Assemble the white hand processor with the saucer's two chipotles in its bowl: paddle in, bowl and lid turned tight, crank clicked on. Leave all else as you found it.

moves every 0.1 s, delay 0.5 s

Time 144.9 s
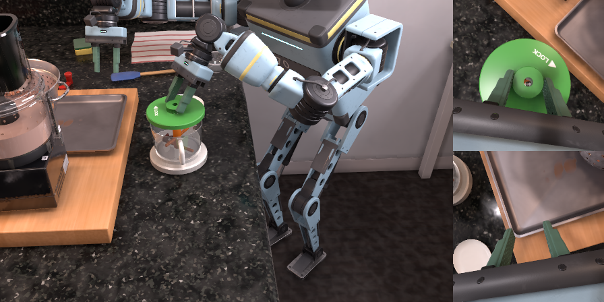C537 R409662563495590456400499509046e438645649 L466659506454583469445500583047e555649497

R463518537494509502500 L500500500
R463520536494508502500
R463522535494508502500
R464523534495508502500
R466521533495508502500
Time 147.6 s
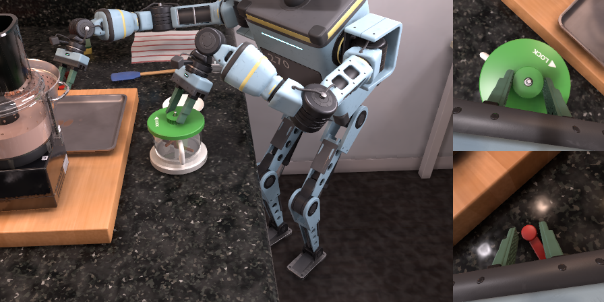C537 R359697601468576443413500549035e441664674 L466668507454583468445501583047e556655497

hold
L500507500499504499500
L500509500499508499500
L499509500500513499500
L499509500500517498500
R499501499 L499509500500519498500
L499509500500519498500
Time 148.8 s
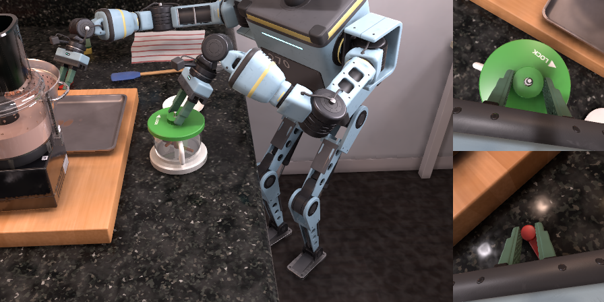C537 R359697601468576443413500549023e441663674 L466668508445582481469501595047e560657494

L499509500499520498500
L499509500499521498500
L499509499499521498500
L500509500499521498500
L500508499498520498490
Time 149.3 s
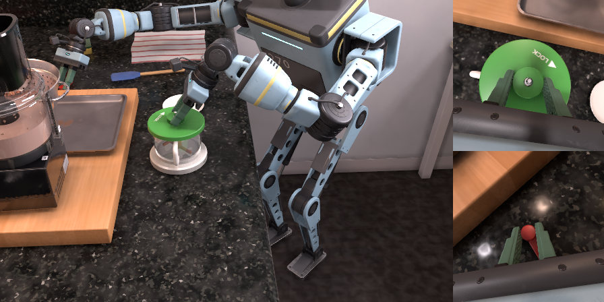C537 R359697601468576443413500549023e441663674 L466668508442582500502501600047e564658492

L500508499499517498490
L500508500499514498490
L500508501498510498500
hold
hold
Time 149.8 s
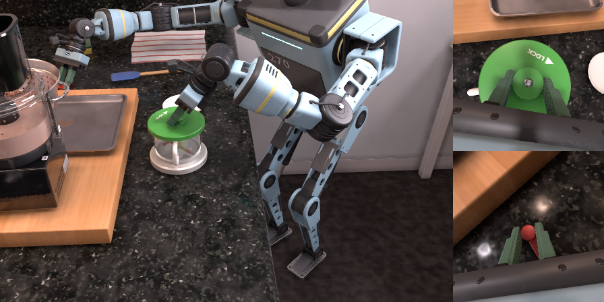C537 R359697601468576443413500549023e441663674 L465669508445581519534501594046e564659492

hold
hold
hold
L501508500499503498520
hold
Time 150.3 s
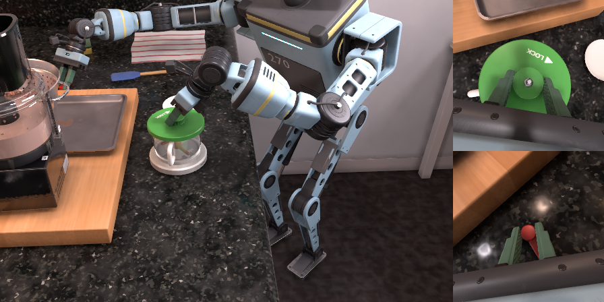C537 R359697601468576443413500549023e441663674 L465669508448582526546501589046e563658492

L501508502
hold
R500493501 L504502504
R500481500 L507491501499501499500
R507470497 L512476497499499500500
R519464491 L518461494500497501500
R531467484501499500500e502487513 L527465496501493500500
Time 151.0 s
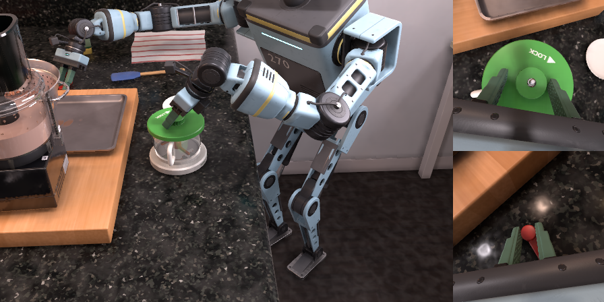C537 R359697601468576443413500549023e441663674 L465669507449582527547501588065e563658492

R541475479 L538479499500488499500
R546483476500499500500 L546493502500484498500
R548485475 L549498503500483497500
R548484476 L548501504500482497500
R547484476500499499500 L548502504500482497500
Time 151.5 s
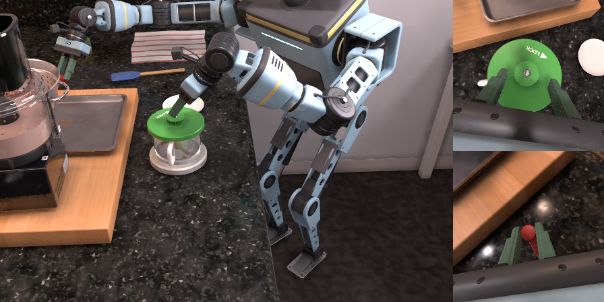C537 R364684598468575443413500549023e441660676 L471657506448582525545501589066e565653491

R546484475500498499500 L548501504500483497500
R546484473 L548501504501483496500
R546485471500499500500e495493484 L542501504501485497500
R545485470 L532500503500488498500
R543486469500499500500 L520501502500493498500e514493499
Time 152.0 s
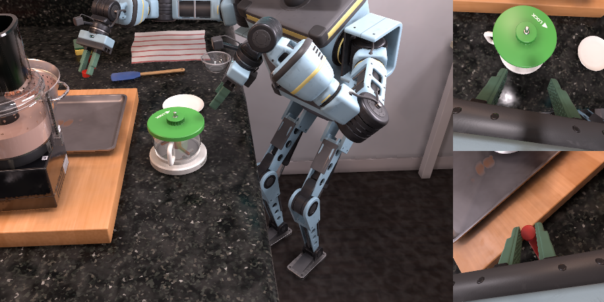C537 R388675585468576443412500548023e442656681 L496654507446584508516501599066e583653483

R542486467 L509500501
R541487465500499499500 L502501500
R540488464
R538488462500499500500
R537488460
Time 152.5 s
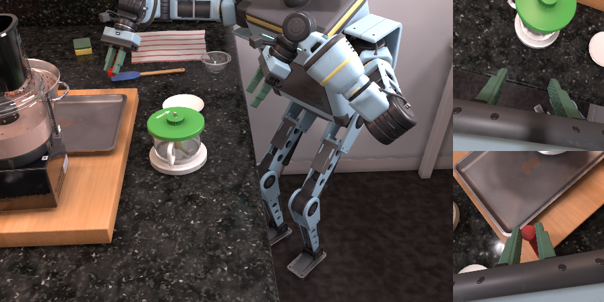C537 R413666570469576442412500547023e440654674 L517654509449586494489501599066e599652480

R535488459499499500500
R533489458
R532490457500499500500e512485452
R532490455
R532490455
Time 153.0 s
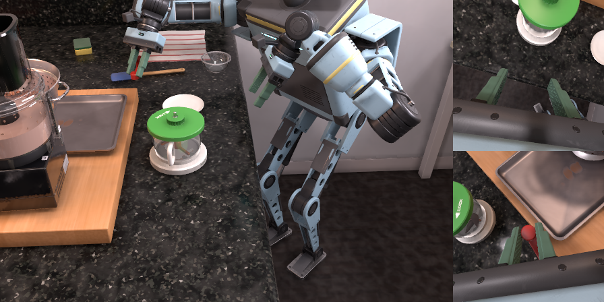C537 R434659550471576442411500545023e438650654 L518654509450587494489500599066e601651480

R532490455499499500500
R530492457
R528497460
R521506470500499500500
R511516485
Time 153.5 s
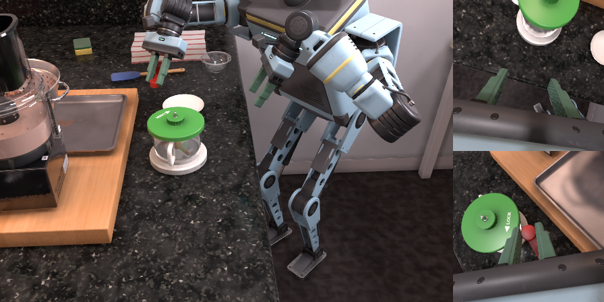C537 R452654527472576442410501544023e443644628 L518654509450587494489500599066e601651480

R503518496
R499510500
hold
hold
hold
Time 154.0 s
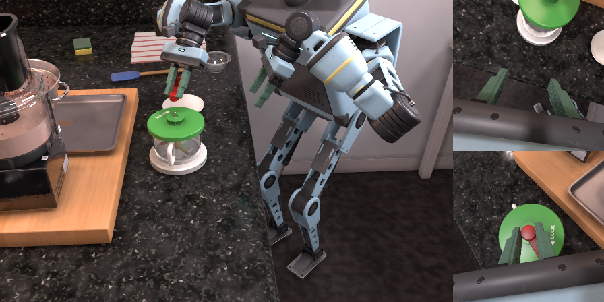C537 R465652508472576441410500543023e455640607 L519654509450587494489500599066e601651480

hold
R499503497
R499505494
R500507494
R500507497
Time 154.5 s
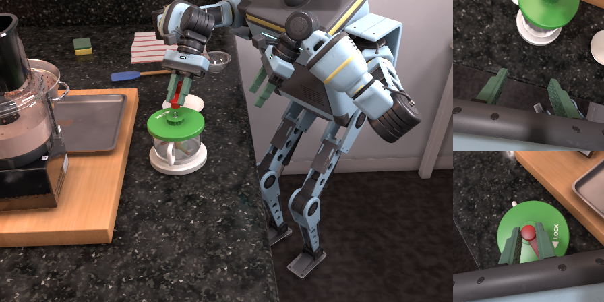C537 R466657507472576441410501543023e455642607 L518654509450586494489500599066e601651480

R500508500499500501500
R500509501
R500510500500500500500
R500510500
R500507500
hold
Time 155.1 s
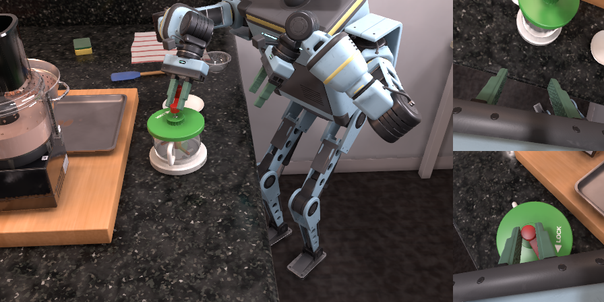C537 R466659505473576441410501543023e456644605 L518654509450587494489500599066e601651480

hold
R499510498
R498514497
hold
R499514498
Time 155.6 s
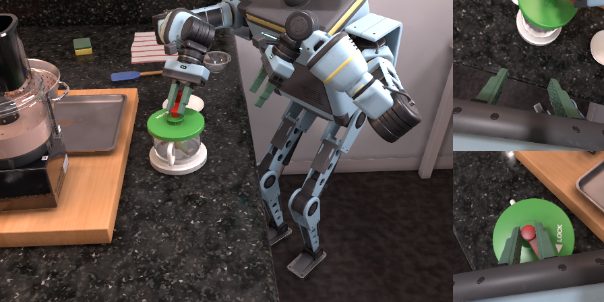C537 R466663505471575440410500543023e455646606 L519654509450586494489500599066e601651480

hold
hold
R500506499
R500499500
R500492501
R501486501
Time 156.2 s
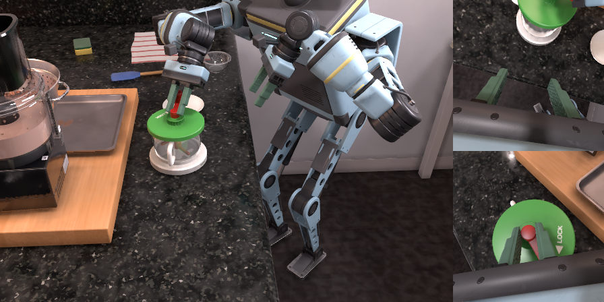C537 R465663505471574439410500543023e455646606 L519654509450586494489501599066e601651480

R501489502
hold
R500498501
hold
R500499501
R500502501
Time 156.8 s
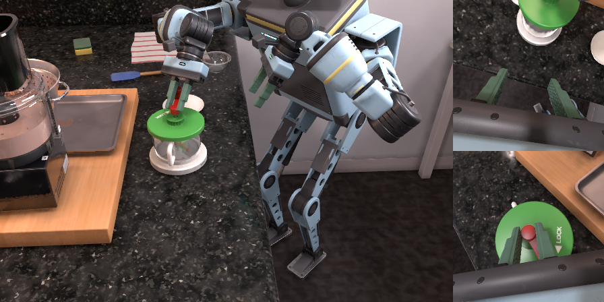C537 R465660505472575440410500543023e456644606 L518654509450587494489500599066e601651480

R500506501
R500509500
R500509500500500500523
hold
R500502500
R500501500
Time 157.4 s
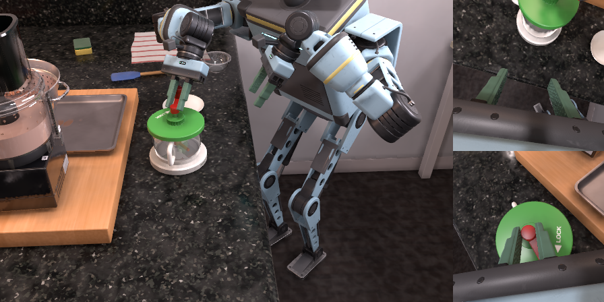C537 R466660505472575440410500543023e456644606 L518654509450586494489500599066e601651480

R501500501
R504492508
R507481515500500500534
R510469522
R512461526
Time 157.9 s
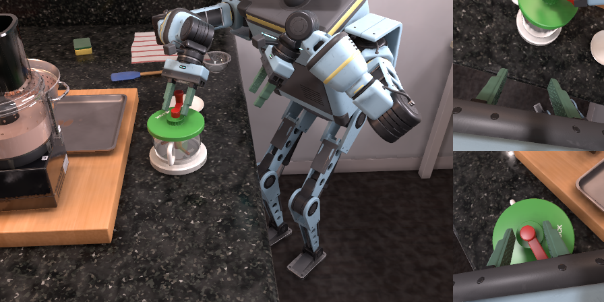C537 R465663505472575440410500543046e455646606 L518654509450586494489500599066e601651480

R511457526
R510458523
R508467518
R506477512
R502488506
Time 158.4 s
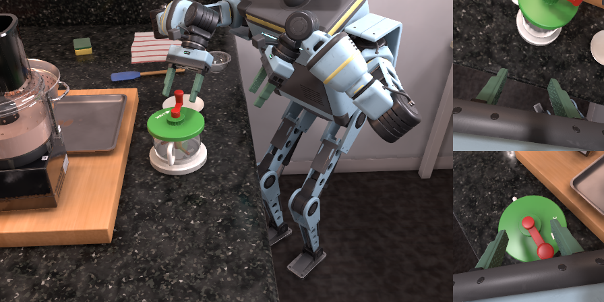C537 R469653512472575440410500543076e454642609 L518654509450586494489500599066e601651480

hold
hold
hold
hold
hold
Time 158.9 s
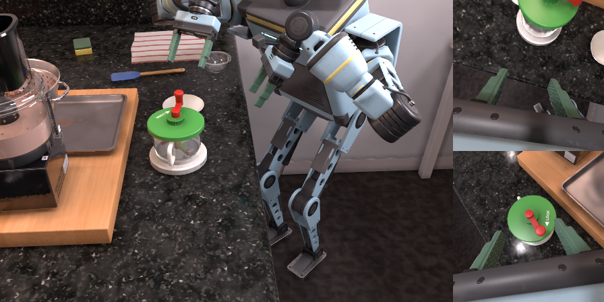C537 R473636522472575440410500543080e453632612 L518654509450586494489500599066e601651480

hold
hold
hold
hold
hold
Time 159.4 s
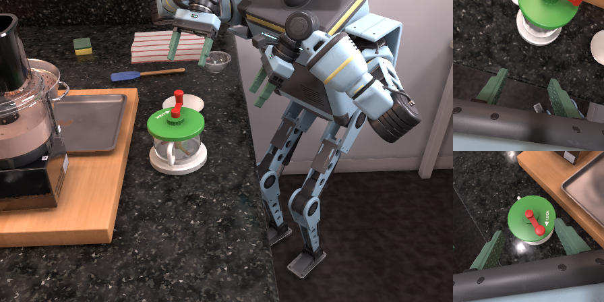C537 R473635522472575440410500543080e453631612 L518654509450587494489500599066e601651480

hold
hold
hold
hold
hold
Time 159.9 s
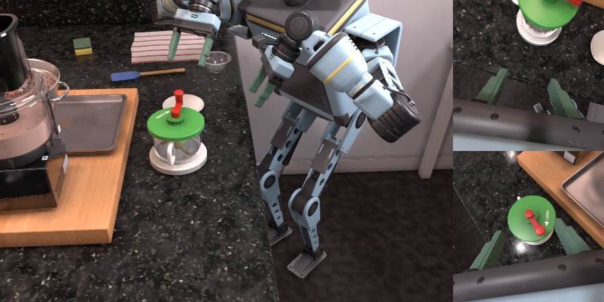C537 R473635522472575440410500543080e453631612 L518654509450587494489500599066e601651480

done
